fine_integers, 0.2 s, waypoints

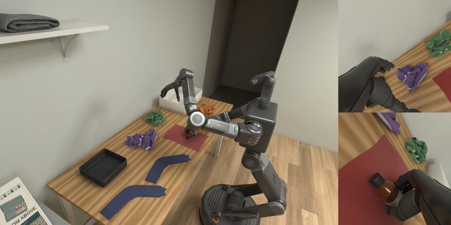R 479 -39 43, 0 -31 -95, 100 0 0, 32, tips 15 20 124, 21 66 125, 4 68 126, -12 70 121, -28 63 109. L 584 159 444, 0 0 -100, -100 0 0, 96, tips 15 12 123, 21 -106 124, 4 -106 125, -13 -107 122, -28 -104 102. Base. Camera 20 1278 1052, 39 -77 -50, -88 -48 5
47867,-3930,4310,20472,20541,-3261,3232,1487,1952,12428,2077,6564,12521,410,6804,12557,-1225,6965,12104,-2760,6337,10938,58408,15934,44429,22210,-22203,4,9600,1507,1200,12308,2108,-10565,12424,401,-10619,12530,-1252,-10690,12154,-2812,-10437,10222,0,0,0

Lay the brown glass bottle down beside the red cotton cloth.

47868,-3909,3323,20469,20549,-3239,1790,1512,4049,11932,2033,5377,12183,445,5913,12258,-1218,6849,12077,-2747,6413,10940,58407,15948,44427,22213,-22206,-4,9600,1507,1200,12308,2108,-10565,12424,401,-10619,12530,-1252,-10690,12154,-2812,-10437,10222,-9,-10,2
